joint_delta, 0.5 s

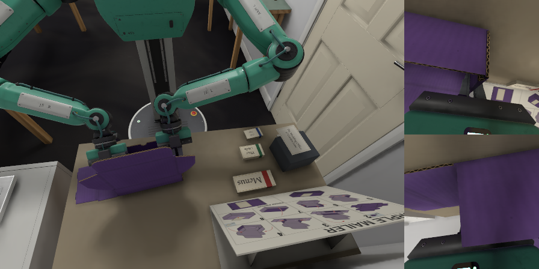R joints 65 47 -101 114 3 -62 95, 611 -191 37, 80 6 -59, -7 100 2, 2. L joints 75 19 -106 106 27 -81 103, 591 19 46, 67 4 -74, -4 100 1, 9. Torso joints 656. Base. Camera 887 5 670, -53 16 -83, 22 98 4

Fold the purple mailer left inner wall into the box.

R497496495491498502497498 L493495489487490516511497 B500500500
